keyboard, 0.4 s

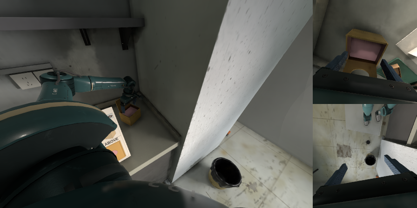R 383 227 0, 0 100 0, -75 0 66, 110. L -195 485 564, -18 98 11, -53 0 -85, 98. Base. Head 41 39. Camera 1443, 0 63 78, 100 0 0

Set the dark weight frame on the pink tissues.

L> a51 r71 s11 k1 e8 l1 x25
